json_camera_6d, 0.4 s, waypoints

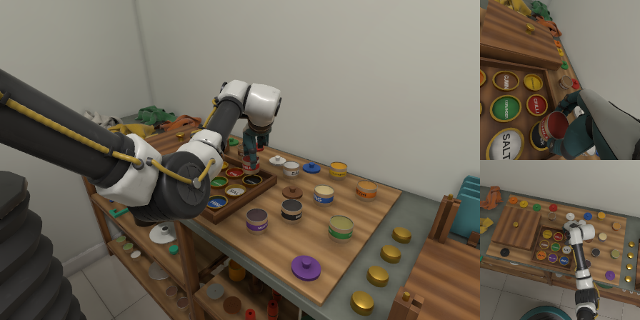R 33 -1 794, 3 89 46, -11 -45 89, 43, tips 15 16 124, 24 75 125, 6 74 125, -10 42 56, -22 41 51. Base. Camera 456, -3 -89 -45
{"arm": {"position": [0.033, -0.001, 0.794], "rotation": [-0.994, 0.076, -0.081, -0.107, -0.452, 0.886], "gripper": 0.043, "thumb": [0.015, 0.016, 0.124], "index": [0.024, 0.075, 0.125], "middle": [0.006, 0.074, 0.125], "ring": [-0.010, 0.042, 0.056], "little": [-0.022, 0.041, 0.051]}, "base": [0.000, 0.000, 0.000]}

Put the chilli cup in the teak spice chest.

{"arm": {"position": [-0.017, -0.008, 0.833], "rotation": [-0.985, 0.103, -0.142, -0.173, -0.442, 0.880], "gripper": 0.029, "thumb": [0.017, 0.038, 0.120], "index": [0.023, 0.063, 0.123], "middle": [0.005, 0.063, 0.122], "ring": [-0.011, 0.042, 0.056], "little": [-0.021, 0.041, 0.051]}, "base": [0.000, 0.000, 0.001]}
